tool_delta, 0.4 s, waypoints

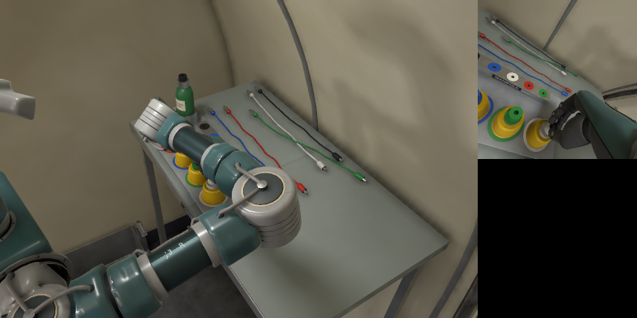R -63 700 723, 3 100 1, 93 -3 37, 3, tips 15 35 125, 24 54 126, 6 52 124, -10 40 66, -22 39 59. Base. Camera 794, 0 67 74, 100 0 0

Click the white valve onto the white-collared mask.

R501498517501499500497t501513497i499493498m500495499r500500499l501500499 B500500500
